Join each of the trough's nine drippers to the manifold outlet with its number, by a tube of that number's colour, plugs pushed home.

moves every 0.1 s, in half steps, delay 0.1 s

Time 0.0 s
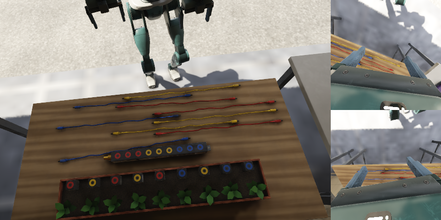C566 R435648421499600500595500530110e376592468 L525655424501600500596500530110e575613479

hold
R500496500 L500496500
R500484500e500484500 L500484500e500484500
R500468500e500466500 L500468500e500466500
R500454500e500456500 L500454500e500456500
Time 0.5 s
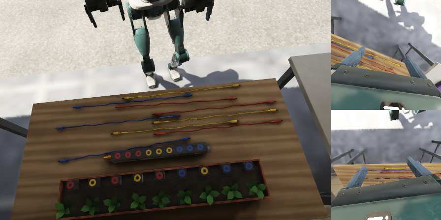C566 R435646421499600501595500530110e376591468 L525652424501600500596500530110e575612479

R500448500e502454502 L500448500e498454500
R500452500e500458502 L500454500e498456500
R500458500e500460500 L500458500e500458500
R500460500e500460500 L500458500e500460500
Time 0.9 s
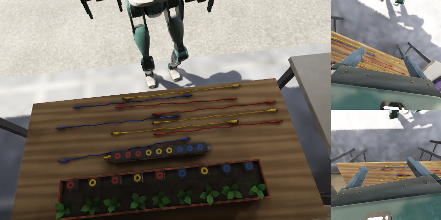C566 R435635421499600500596500530110e376581468 L525642424501600500596500530110e574602479

R500460500e500460500 L500460500e500460500
R500462500e500460500 L500462500e500462500
R500464500e500462500 L500464500e500462500
R500472500e498464498 L500472500e502466500
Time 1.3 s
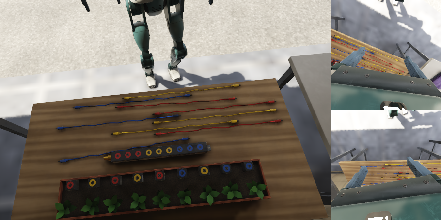C566 R435626421499600501596500530110e376573468 L525633424501600500596500530110e574593479

R500486500e498476498 L500486500e504478500
L500498500
hold
hold
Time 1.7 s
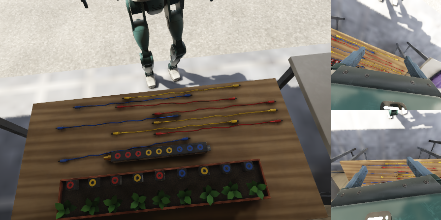C566 R435624421499600500595500530110e376567468 L525630424501600500596499530110e575588479

hold
hold
B504499499
B512497496
B522495493
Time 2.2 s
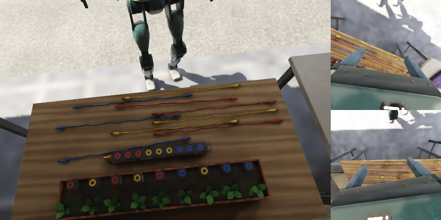C566 R434623421499600500596500530110e376567467 L525630424501600500596500530110e575588479

B531492489
B540489486
B548487484
B554486482
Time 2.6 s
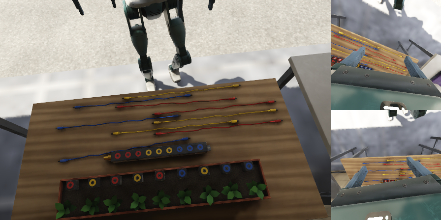C566 R432623409499600500596501527110e375567457 L522630409501600499596500526110e574588462

B559485480
B562484479
B563483479
B565482478
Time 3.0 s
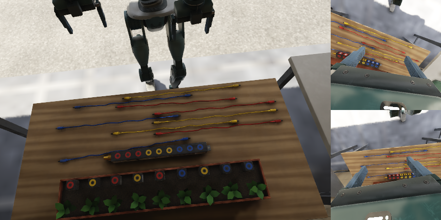C566 R425623385499600501598500521110e371567437 L516630380501600500598500521110e570588431

B563483479
B561484479
B557485480
B553486482
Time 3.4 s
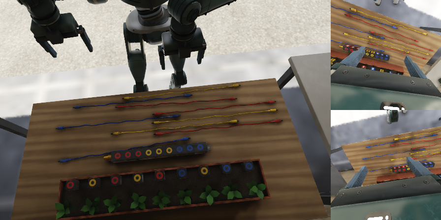C566 R416624360500600501599500514110e366567415 L506630349501600500599499514110e564588396

B546488485
B538490487
B530492490
B520495493
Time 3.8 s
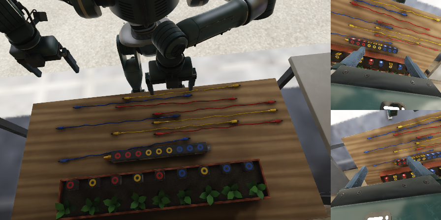C566 R408624341500600501600500509110e361567399 L497630326501600500600499509110e557588370

B511498496
hold
hold
hold
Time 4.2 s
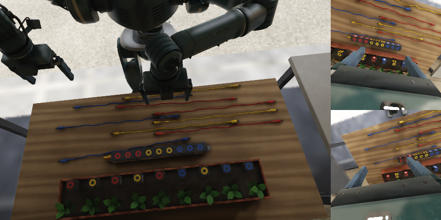C566 R406623336500600501600500508110e359567395 L495630320501600500600499508110e556588362

hold
hold
hold
hold
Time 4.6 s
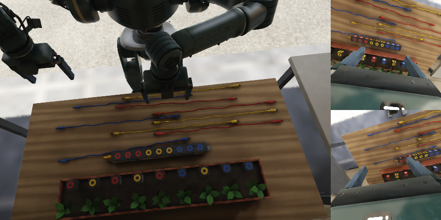C566 R406623337500600501600500508110e359567395 L495630320501600500600500508110e556588363

E502502
E518516
E544540
E567561
E572566
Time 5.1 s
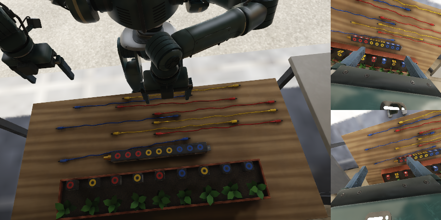C566 R406623337500600501600500508110e359567395 L495630320500600500600500508110e556588363

E555551
hold
hold
hold
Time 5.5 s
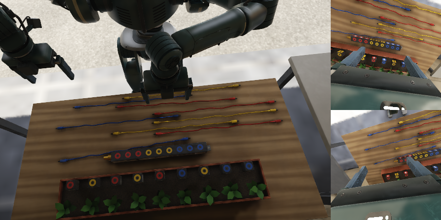C566 R406623336500600501600500508110e359567395 L495630320500600500600500508110e556588363

hold
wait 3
L498500500
L494502502502498504500
L486506505503496508500
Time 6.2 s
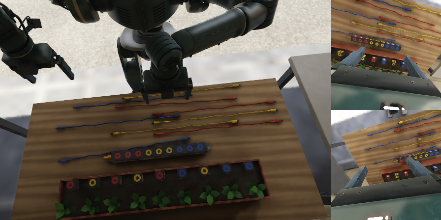C566 R406623337500600501600500508110e359567395 L495630320501600500600500508110e556588363

L477508508505494514500e506504500
L469508514507492519500e508502503
L460508517510490525500e508506501
L452508520514486529500e510512501
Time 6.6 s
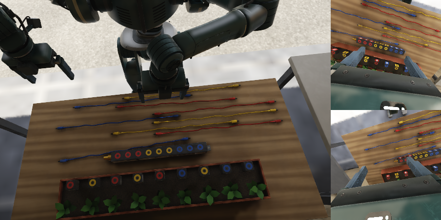C566 R406623336500600501600500508110e359567395 L490632322490599503599509513110e556589363

L444504522515482533500e510510501
L438500523519478538500e514514501
L434492527525474542500e514518499
L430484526530470545500e516520501
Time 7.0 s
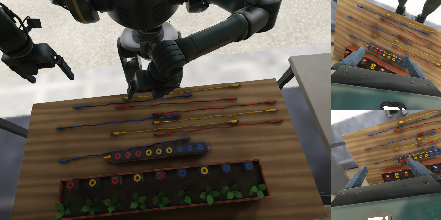C566 R406623337500600501600500508110e359567395 L478633327465593511591530527110e559592363

L428472520536466547500e516520501
L428464516542460550500e518522501
L435454507548454550500e520520504
L444446495556450549500e520524504
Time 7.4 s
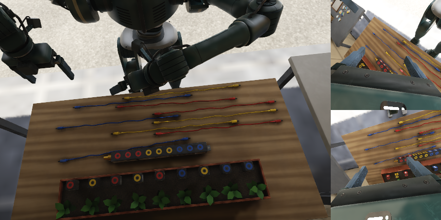C566 R406623336500600501600500508110e359567395 L462627331432570520566547559110e562596363

L453442480562448549500e522524506
L467442465568446548500e518526503
L482448448576442546500e522530506
L498460432583440545500e523530508
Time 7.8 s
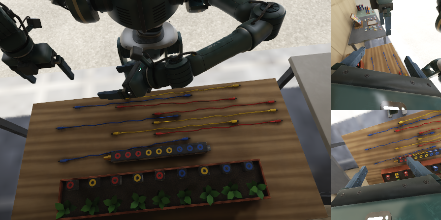C566 R406623337500600501600500508110e359567395 L452615328406532511520525595110e566601364

L515478419587438543500e519524508
L534500408591436540500
L548528408595436536500
L561558413598436534500
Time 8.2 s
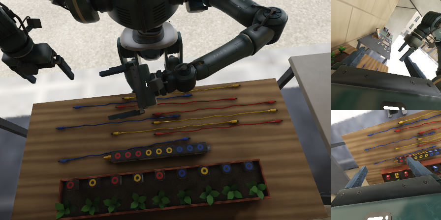C566 R406623337500600501600500508110e359567395 L455610311403505475476460588110e571606366

L572586424600434530500
L581610444600434526500e521526514
L587632469601434522500e521534514
L587644493594436510500
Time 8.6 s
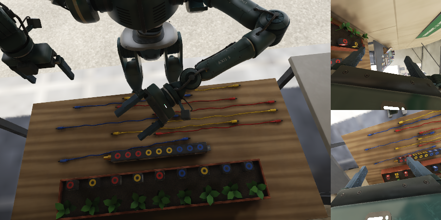C566 R406623337500600501600500508110e359568395 L470627294423518438464409519110e575612368

L583630511575442494500
L584624527564448483500
L585608541556452477500
L588598555552452474500
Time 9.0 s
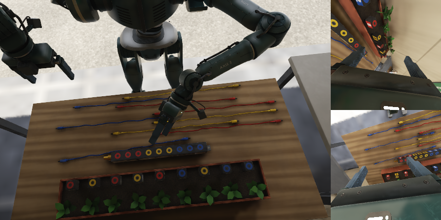C566 R406623337500600501600500508110e359567395 L488657296455558433472419449110e578614370

L591586568550454472500
L588572573547458470500
L586558579543462467500e500486500
L582544583539464467500e500486500
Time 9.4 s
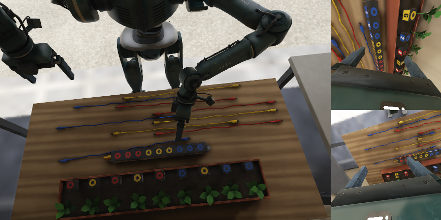C566 R406623337500600501600500508110e359567395 L508676310490587451483450415110e579613371

L578530581535468469500e498490500
L570520578533472469500
L564510571531474470500
L555502565524478472500
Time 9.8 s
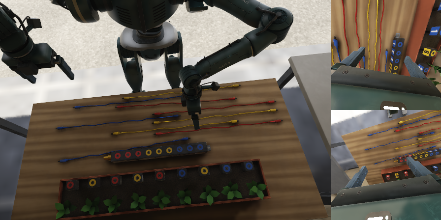C566 R406623337500600501600500508110e359567395 L525684328521595478498478403110e579611371

L547496558520482476500
L540492549518486477500
L535492539516488481500
L527492532513492485500
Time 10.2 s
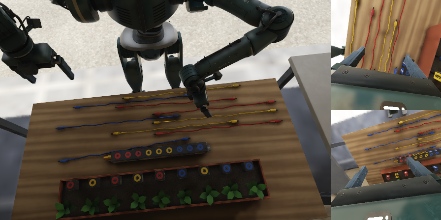C566 R406623337500600501600500508110e359567395 L536684341541591498510493401110e579611371

L520492526511494489500
L513494517507496491500
hold
hold
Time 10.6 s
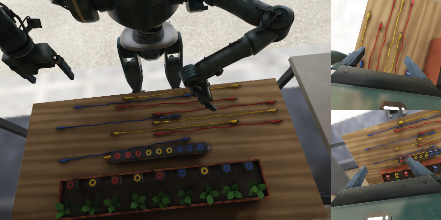C566 R406623337500600501600500508110e359567395 L541682347549587507515500401110e579610372

L500500500
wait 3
R500500500500502498500
R504502500498504494500
R506502502499508490500e493504511
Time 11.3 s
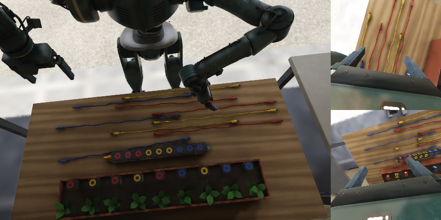C566 R406623337500600501600500508110e359567395 L541682347549587507515500401110e579610371

R508502505499512484500e493502517
R512500503498514478500e488504523
R514500501498518474500e484508525
R516498501499524468500e482512529
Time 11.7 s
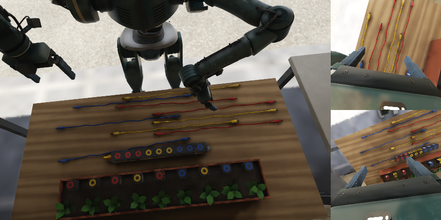C566 R408624337512599499599488499110e357568399 L541682347549587507515500401110e579610371

R520494500497528462500e479514532
R524488496497530458500e475518534
R527484492500534452500e475522534
R525478486500538446500e473528538
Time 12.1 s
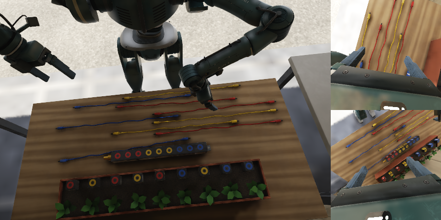C566 R413622337538592492590461480110e352571405 L541682347549587507515500401110e579610371

R524470482503542442500e471534538
R520462478505544436500e471540538
R514456471508546432500e473544536
R507452464512550429500e473550532
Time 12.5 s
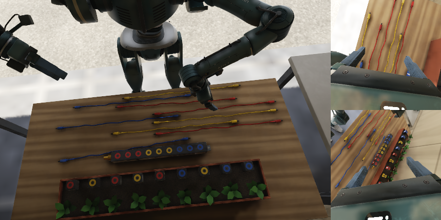C566 R418616333569568477555429456110e347578413 L541682347549587507515500401110e579610371

R497452460516550425500e474554526
R488456455520550423500e476556520
R478464452526550424500e479558514
R470476449532548422500e482562505
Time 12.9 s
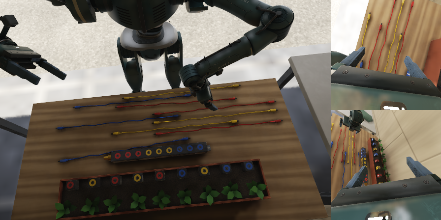C566 R418606324583528452490423437110e341590419 L541682347549587507515500401110e579610372

R468494449538544423500
R470516449546542424500
R476538452554540426500
R485562457560536433500
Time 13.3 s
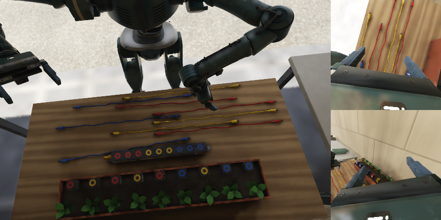C566 R411604313570500428432468434110e337603419 L541682347549587507515500401110e579610371

R495588461567534439500
R503610466575534444500
R506630474578538450500
R503638486578538460500
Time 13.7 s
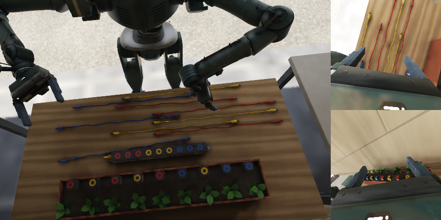C566 R410622305550513414417535457110e337614412 L541682347549587507515500401110e579610371

R498642500577540470500e510534449
R493636511574542480500e512512449
R488626523569546486500e514502447
R479620532563548493500e516506451
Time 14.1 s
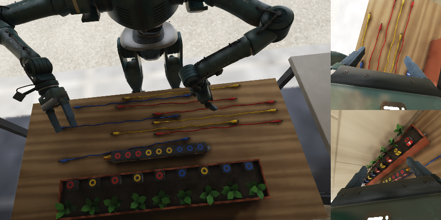C566 R410652304531551420425565513110e339621401 L541682347549587507515500401110e579610371

R475608540556548501500e518512453
R472592546552546506500e518506455
R468576550545544512500e517502459
R464562551541544517500e519502459
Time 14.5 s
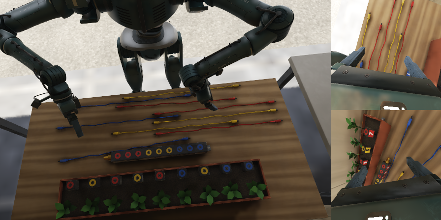C566 R405676312507582443441550563110e343623391 L541682347549587507515500401110e579610371

R464546549534540521500e519500461
R464534547528538522500e517494465
R466524543522534522500e517494469
R467514539518530524500e516498473
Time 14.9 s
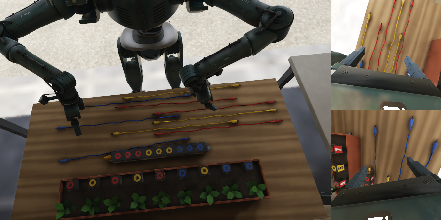C566 R397687323480593468460522589110e347623382 L541682347549587507515500401110e579610371

R469508536516526523500e514500477
R473502530512522519500e516498479
R480498522509518517500e511496483
R482498519507514515500e511496485
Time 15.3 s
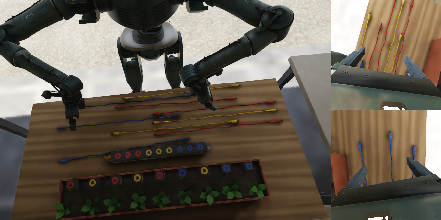C566 R390689331460591485477506597110e350622378 L541682347549587507515500401110e579610371

R487498515505510512500e507494489
R491498509503506508500
R496498504
hold
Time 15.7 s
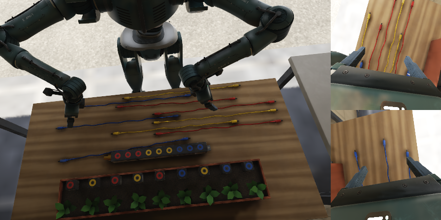C566 R387688334451587492484500599110e351621375 L541682347549587507515500401110e579610371

hold
R499502486500500500460 L479502482500498500460
R500504470500500500460 L457504460500498500460
R500508456500500500460 L436506443500500500460
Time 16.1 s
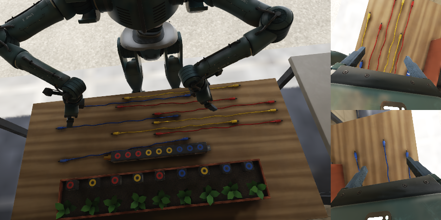C566 R387688333451587492485500599106e352621375 L539682346549587508515500401106e577611370

R498510446500500500460 L425508434500500500460
R497514440500500500460 L421510429500500500460
R497516436500500500460 L419510429500500500460e405514456
R498518432498500500460 L420514429500500500460e403512464
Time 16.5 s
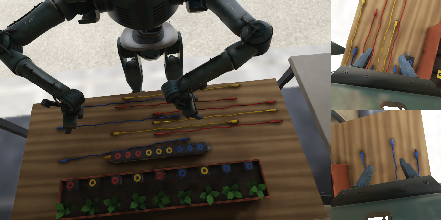C566 R387690322451587493485499599070e356622369 L524684332550586508516500401070e561614359

R494522425498500500460 L422518427498500500460
R491534417498500500468 L429528432498500500468
R487544413 L441538439
R481558418 L464560453
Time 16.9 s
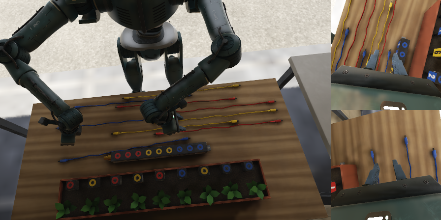C566 R385696306451587493485500599034e364625362 L507688317550586509516500401034e539618353

R475568434 L492576471
R477562458 L513576489
R481546482 L520560500
R488524495e508506497 L514534501
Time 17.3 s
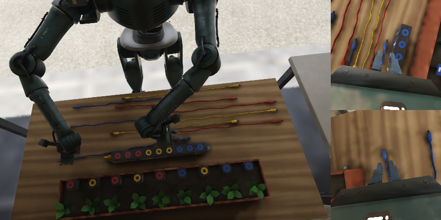C566 R381709291451587493485500599020e374632356 L503702310550586508516500401020e528629353

L506512500
hold
hold
R488506499500498500500 L520504504500498500500
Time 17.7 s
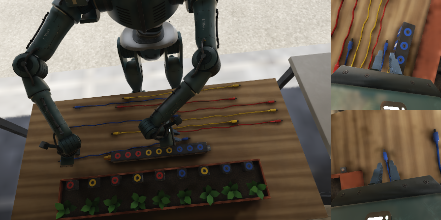C566 R379712291451587492485500599020e376633356 L505706310550586508516500401020e528631354

R478512496500496500500 L536510507500496500500
R476518496500496500500 L536522507500494500500
R478522496500496500500 L524534506e510512503
R482526499 L514542505502498500500e498518504
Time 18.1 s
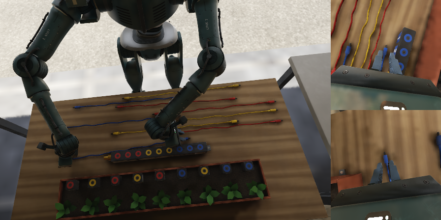C566 R376715290451587491483500599020e375634356 L511709311549586509519500402020e533632354

R488524499 L506542502e490524505
R494518500 L502536500
R498512500 L500528500
R498510500 L500518500
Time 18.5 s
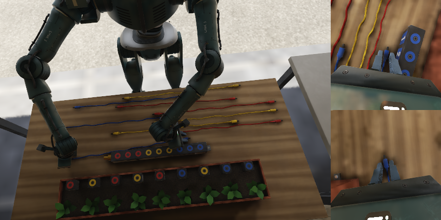C566 R373720290451587491482500598020e376637357 L513718311549586510519501402020e532637355

R498506500 L500514500
R500504500 L500508500
hold
hold
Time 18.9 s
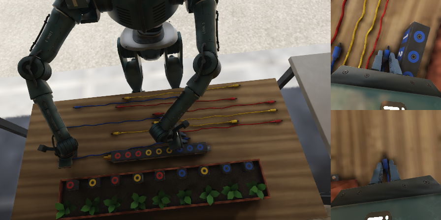C566 R373721290451587491482500598020e376638356 L513720311550586510520500402020e530639355

hold
R500502498
R500506498
hold
hold
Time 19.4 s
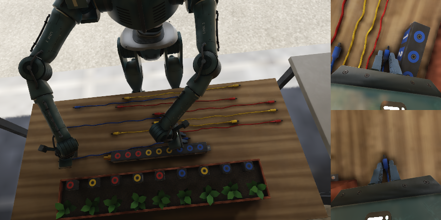C566 R373722290451587491482500598020e377638356 L513720311550586510519500402020e530639355

R500506500
R500508500
R500510500
hold
hold
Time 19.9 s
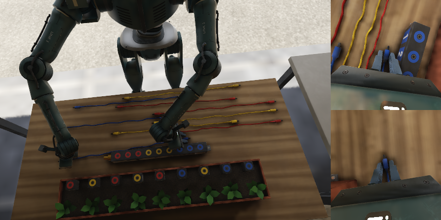C566 R373722290451586491482500598020e377638356 L513720311549586510519500402020e530639355

R500506500500500500480 L500502500500500500480
R500502500
hold
hold
hold
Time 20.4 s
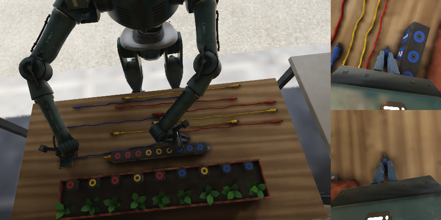C566 R373722290451586491482500598011e377638356 L513720311550586509519500402011e531639355

R500498500 L498498500
R506480502 L496480500
R513456507500500498500 L492454497500498502500
R529436516497504492500 L489430493493494507500
R540428525493510483500 L487418489489490513500e541442491
